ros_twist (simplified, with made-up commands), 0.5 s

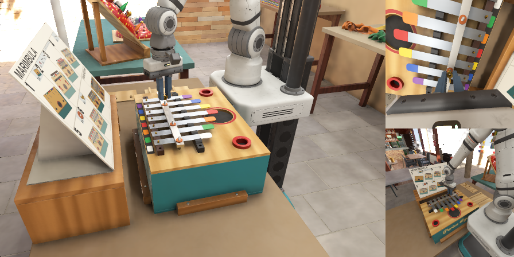R 421 171 212, 0 0 -100, 97 26 0, 14. Base. Camera 593 983 609, -27 -80 -53, -95 31 1

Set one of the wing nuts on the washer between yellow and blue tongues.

twist: {linear: {x: 0.000, y: 0.001, z: -0.017}, angular: {x: 0.00, y: 0.00, z: 0.00}}
gripper: {position: 0.000}
cmd_vel: {linear: {x: 0.000, y: 0.000}, angular: {z: 0.000}}
